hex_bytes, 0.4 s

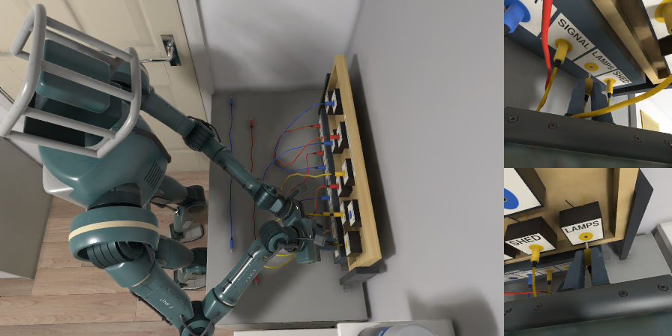R 197 999 237, 80 60 4, 3 2 -100, 11. L 183 1110 314, 81 49 -33, 3 -59 -81, 11. Base. Camera 1173, -2 90 43, 100 3 0

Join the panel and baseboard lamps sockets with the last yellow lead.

81480A8058188007EFFDF806809811800800800FFF800800800
